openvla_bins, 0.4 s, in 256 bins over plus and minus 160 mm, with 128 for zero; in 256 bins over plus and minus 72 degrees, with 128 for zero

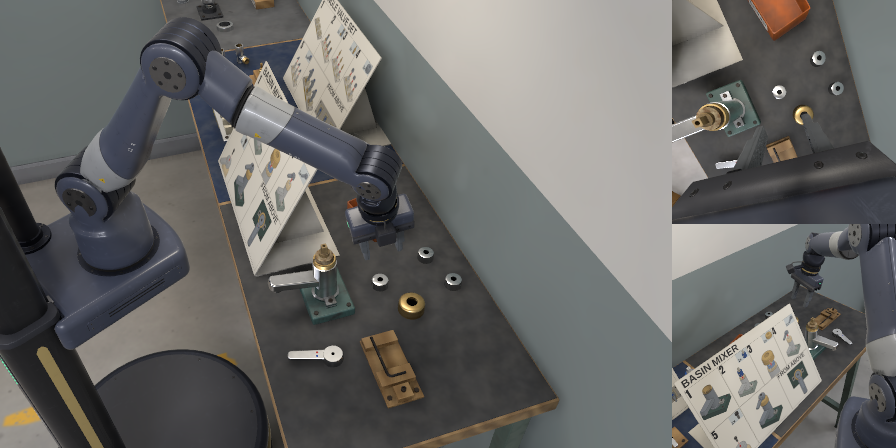R 86 45 1145, 11 56 82, 96 -27 6, 52. Base. Camera 1870, -1 -72 -69

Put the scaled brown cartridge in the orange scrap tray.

95 118 126 144 164 162 120 128 128 128
